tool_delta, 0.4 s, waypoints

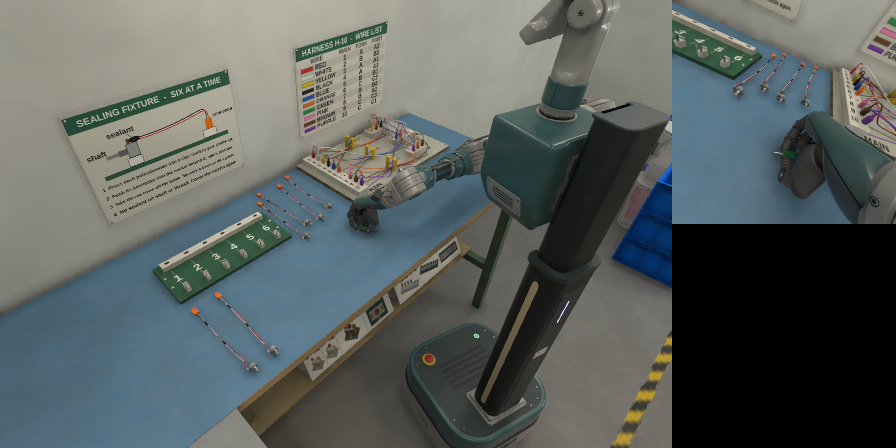R 59 808 914, -22 95 -22, -69 0 72, 0, tips 12 35 107, 19 56 111, 7 45 62, -10 44 55, -23 42 50. Base. Camera 1608, -1 65 76, 100 1 0

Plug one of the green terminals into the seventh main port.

R498497470498500506511t503491500i498511498m500499505r500498503l501498503 B500500500
